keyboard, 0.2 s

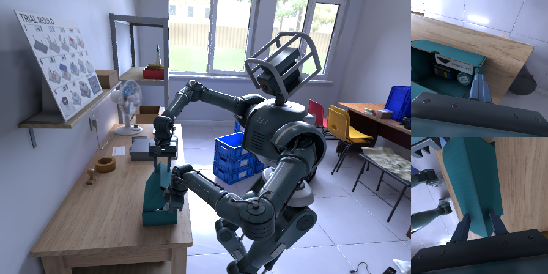R -157 532 891, -3 100 0, -99 -3 -17, 42. L -98 623 741, -22 95 23, 11 26 -96, 0. Base. Camera 703, 2 38 92, 100 -6 0

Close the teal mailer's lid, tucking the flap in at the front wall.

R> d9 f10 w1 k1 j9 x5
